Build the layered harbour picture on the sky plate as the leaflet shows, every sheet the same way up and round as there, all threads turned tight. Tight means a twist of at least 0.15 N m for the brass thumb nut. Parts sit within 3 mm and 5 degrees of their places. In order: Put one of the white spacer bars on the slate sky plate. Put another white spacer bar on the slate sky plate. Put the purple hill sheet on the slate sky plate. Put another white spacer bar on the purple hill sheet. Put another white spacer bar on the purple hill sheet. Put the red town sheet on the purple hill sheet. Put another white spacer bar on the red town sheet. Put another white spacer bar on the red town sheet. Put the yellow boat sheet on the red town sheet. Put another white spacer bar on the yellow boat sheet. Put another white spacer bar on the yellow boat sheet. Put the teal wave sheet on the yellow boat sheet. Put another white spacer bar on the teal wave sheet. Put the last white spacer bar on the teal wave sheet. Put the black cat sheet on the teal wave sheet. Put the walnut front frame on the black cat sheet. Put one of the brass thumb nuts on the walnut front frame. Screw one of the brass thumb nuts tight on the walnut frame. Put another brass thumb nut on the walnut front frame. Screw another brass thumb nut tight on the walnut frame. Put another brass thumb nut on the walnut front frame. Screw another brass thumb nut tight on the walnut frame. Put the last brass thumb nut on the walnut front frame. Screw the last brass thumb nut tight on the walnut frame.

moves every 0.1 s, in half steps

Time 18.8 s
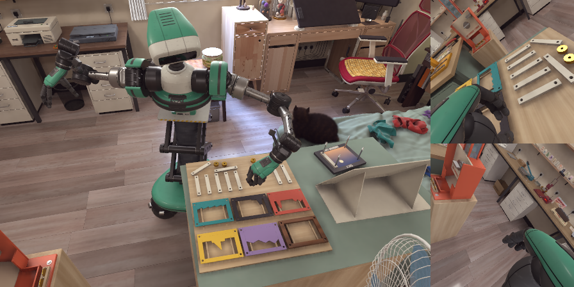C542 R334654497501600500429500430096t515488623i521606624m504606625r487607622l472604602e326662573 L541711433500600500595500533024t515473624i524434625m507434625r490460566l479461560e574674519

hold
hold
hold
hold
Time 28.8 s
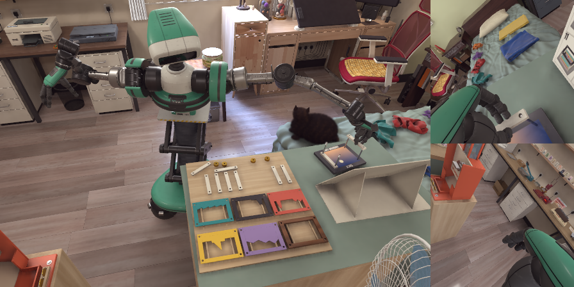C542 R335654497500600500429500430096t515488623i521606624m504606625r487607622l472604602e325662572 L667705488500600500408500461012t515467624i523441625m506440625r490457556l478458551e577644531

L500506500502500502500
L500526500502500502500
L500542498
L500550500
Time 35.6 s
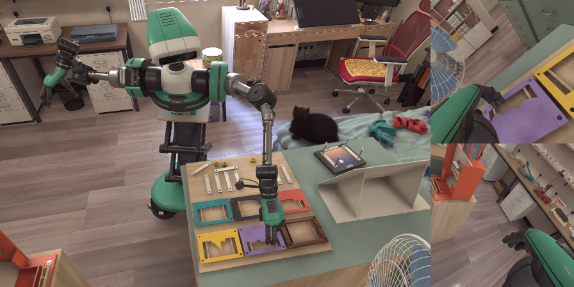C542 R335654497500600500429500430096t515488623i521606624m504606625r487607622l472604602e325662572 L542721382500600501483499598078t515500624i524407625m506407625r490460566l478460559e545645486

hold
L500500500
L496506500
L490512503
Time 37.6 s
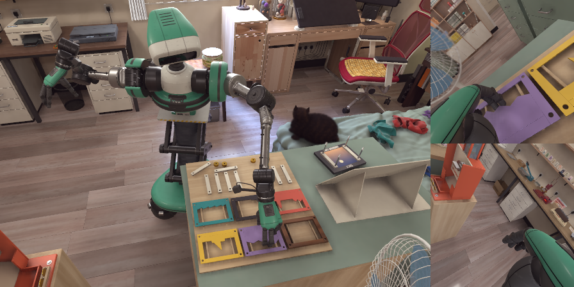C542 R335654497500600500429500430096t515488623i521606624m504606625r487607622l472604602e325662572 L540726382500600500483500598067t515495624i524414625m506412625r490460565l478460559e544647485

Li499506500r500500497l501500497
Lt501487500i499508500m500507500r500500497
Lt501488500r500500497l500500498
Lr500500497l500500498
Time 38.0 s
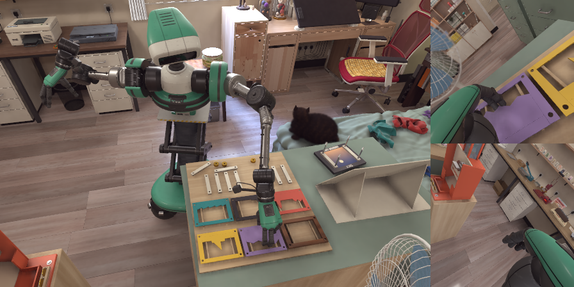C542 R335654497500600500429500430096t515488623i521606624m504606625r487607622l472604602e325662572 L540726382500600500483500598065t515494624i524414625m506412625r490460561l479460555e544647485

Lm500507499r500500497l500499498
L500494502
L500480502i499507500r500499497l500499498
L507456508
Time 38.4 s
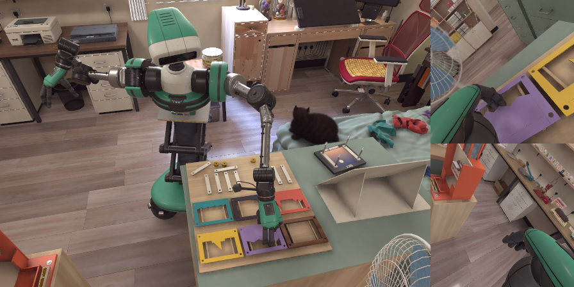C542 R335654497500600500429500430096t515488623i521606624m504606625r487607622l472604602e325662572 L541724382500600500483500598065t515494624i524415625m506413625r490459558l479459553e545646486

L513428519
L531422544500498500500r499499499l500499498
L553434574500496500500
L569454597500496502500e579458597
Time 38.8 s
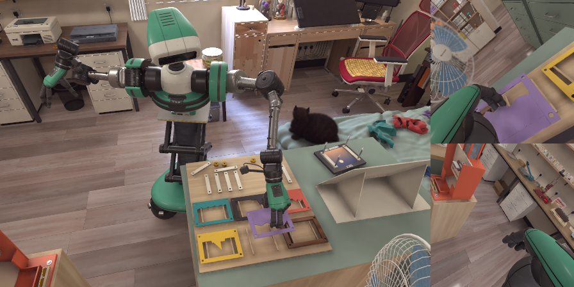C542 R334654497500600500429500430096t515488623i521606624m504606625r487607622l472604602e325662572 L549710393501600499481501598065t515494624i524415625m506413625r490458556l478458551e554637496

L576468607500496502500r500498499
L576478607502496502500
L572482603504496500500
L563486592504496500500
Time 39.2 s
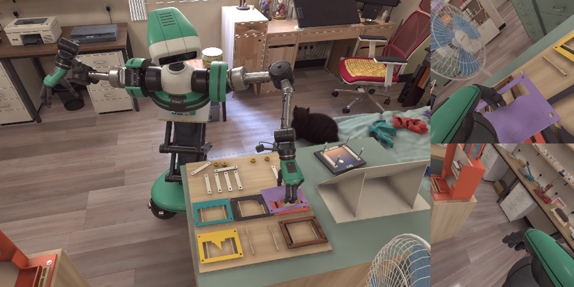C542 R335654497500600500429500430096t515488623i521606624m504606625r487607622l472604602e325662572 L563705412500600499478501597065t515494624i524415625m506413625r490457556l478458550e570636519

L551488574e554592586
L540492559e545640567
L536494552502500500500e519678543
L544492557e494676530
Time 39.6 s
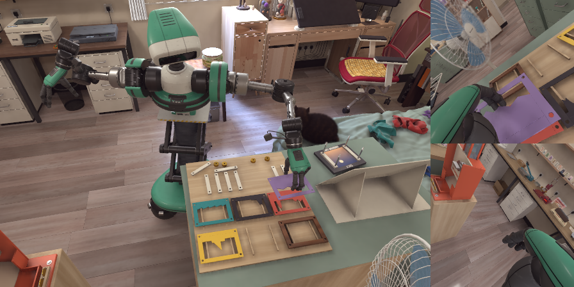C542 R335654497500600500429500430096t515488623i521606624m504606625r487607622l472604602e325662572 L574702427500600499476501597065t515494624i524415625m506413625r490457556l478458550e579664534

L566488577502496500500e479648536
L587490596502494500500
L598490601502494500500
L603492597504494500500
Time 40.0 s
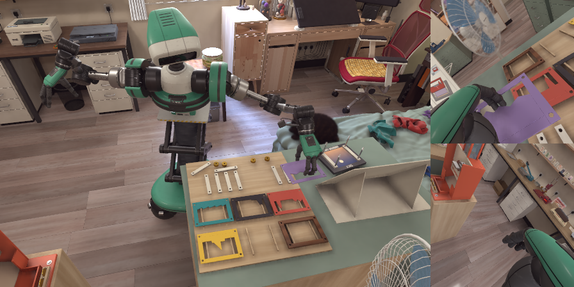C542 R334654497500600500429500430096t515488623i521606624m504606625r487607622l472604602e325662572 L591699446499600498473502596065t515494624i524415625m506413625r490457556l478458550e574690542

L605494593
L608498586504496500500
L610500584502494498500
L612502582502494498500
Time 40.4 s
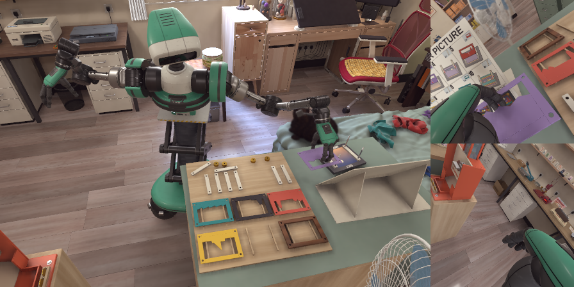C542 R335654497500600500429500430096t515488623i521606624m504606625r487607622l472604602e325662572 L613699463500600499469501595065t515494624i524415625m506413625r490457556l478458550e572695548

L614500580502494498500
L614500580502496500500
L612500580502496500500
L608502576502494498500
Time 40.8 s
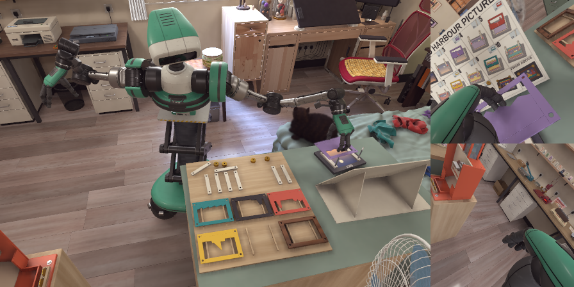C542 R335654497500600500429500430096t515488623i521606624m504606625r487607622l472604602e325662572 L636699480499600499466500594065t515494624i524415625m506413625r490457556l478458550e573692549

L599502569
L578504557500496498500
L547514535
L523518516
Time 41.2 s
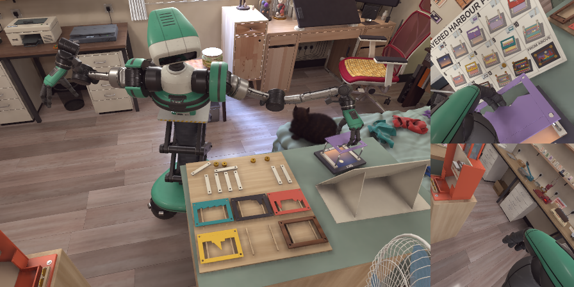C542 R335654497500600500429500430096t515488623i521606624m504606625r487607622l472604602e325662572 L649701489499600499464501593065t515494624i524415625m506413625r490457556l478458550e576686548

L508512505
hold
hold
hold
L500504502
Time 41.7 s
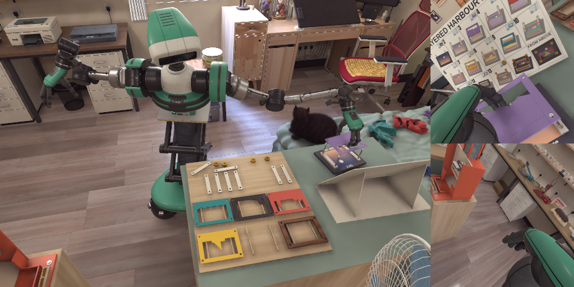C542 R335654497500600500429500430096t515488623i521606624m504606625r487607622l472604602e325662572 L650702489500600499464500593065t515494624i524415625m506413625r490457556l478458550e575686548

L500510502500500502500
L500514502
L500514500e499502508
L500514500
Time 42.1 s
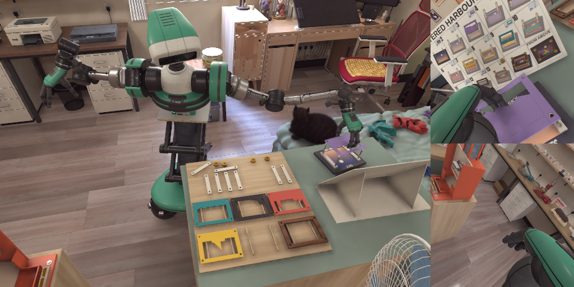C542 R335654497500600500429500430096t515488623i521606624m504606625r487607622l472604602e325662572 L650705490499600500464500593065t515494624i524415625m506413625r490457556l478458550e575687548

L500512500
hold
hold
L500500500
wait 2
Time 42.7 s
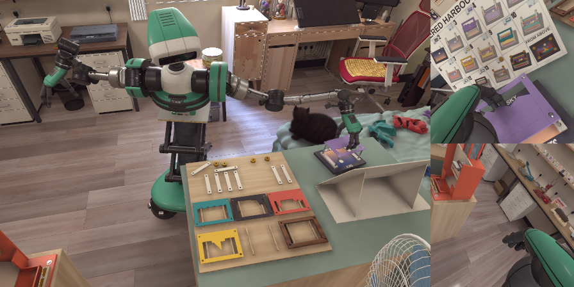C542 R335654497500600500429500430096t515488623i521606624m504606625r487607622l472604602e325662572 L650706490499600500464500593065t515494624i524415625m506413625r490457556l478458550e575688549

L500502500498500500500
L500504500
L500512500t500487500i498507500m501506500
L498518500
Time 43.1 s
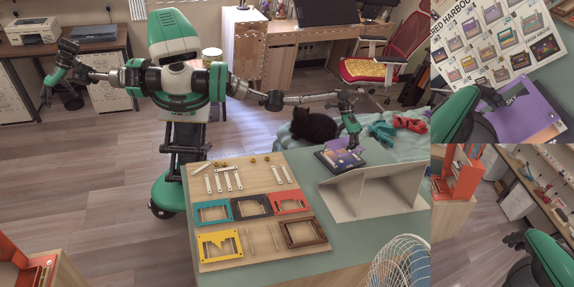C542 R335654497500600500429500430096t515488623i521606624m504606625r487607622l472604602e325662572 L650708490499600499464501593065t515494624i524415625m506413625r490457556l478458550e575688549

L498514502
L500504500
hold
hold
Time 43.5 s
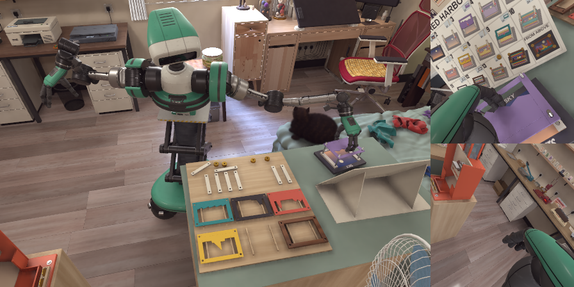C542 R335654497500600500429500430096t515488623i521606624m504606625r487607622l472604602e325662572 L650710490499600499464501593066t515494625i523415625m506413625r490457556l478458550e574689549

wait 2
L500500500
L500504500500498498500
L500514500
L500522500500500498500
L498526500
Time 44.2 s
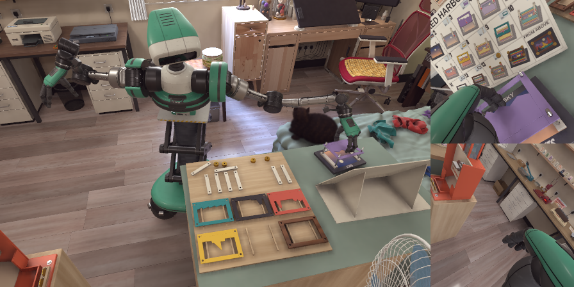C542 R335654497500600500429500430096t515488623i521606624m504606625r487607622l472604602e325662572 L650712490500600499463501593066t515494625i523415625m506413626r490457556l478458550e574691550

L498528500
L500528500
L500526500
L500524500
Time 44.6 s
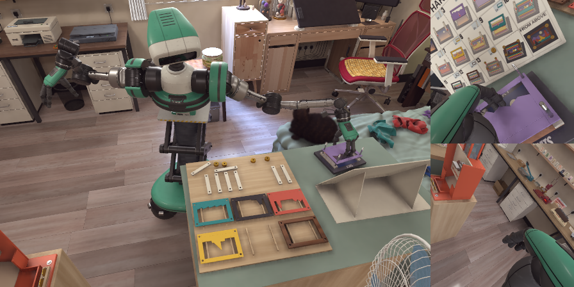C542 R335654497500600500429500430096t515488623i521606624m504606625r487607622l472604602e325662572 L650718490500600499463501593066t515494625i523415625m506413626r490457556l478458550e572693550

L500524500
L500520500
L498514500
L500506500
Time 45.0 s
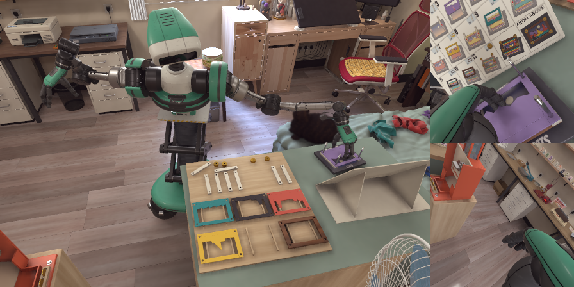C542 R335654497500600500429500430096t515488623i521606624m504606625r487607622l472604602e325662572 L650722490500600499463501593066t515494625i523415625m506413626r490457556l478458550e572695550

L500502500
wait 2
Lt500493500i500503500m500503500
Lt500499500i500501500m500501500
L500500500t500501500i500499500m500499500
Lt500502500i500498500m500498500
Lt500502500i500497500m500497500
Lt500503500i500497500m500497500
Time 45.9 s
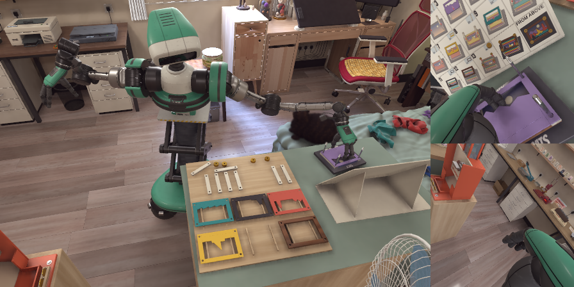C542 R335654497500600500429500430096t515488623i521606624m504606625r487607622l472604602e325662572 L650723490500600499463501593070t515497624i524412625m506411626r490457556l478458550e571695550

Lt500504500i500494500m500495500r500502504l500501503
Lt500502500r500501503
Lm500498500r500502507l501502506
Lr500501504l500501503
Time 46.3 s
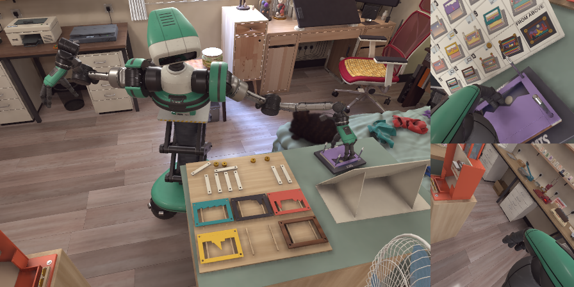C542 R335654497500600500429500430096t515488623i521606624m504606625r487607622l472604602e325662572 L650723490500600499463501593078t515500624i524407625m506406626r490459561l478460555e571695550

L500498500r500500504
Lr500500502l500500502
L500490500r500500502
L500480502r500500502
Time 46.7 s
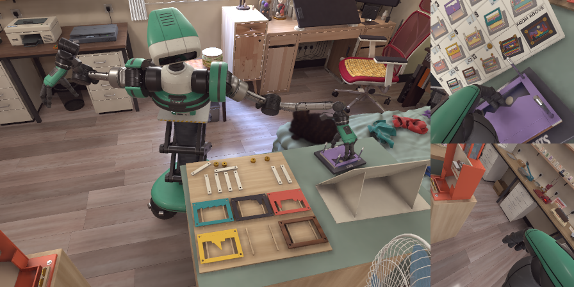C542 R335654497500600500429500430096t515488623i521606624m504606625r487607622l472604602e325662572 L650721490500600499463501593078t515500624i524407625m506406626r490459564l478460558e572695550

L500458502r500500502l501500502
L500434502r500501501
L500408500r500501501
L494390498500502500500l500501501
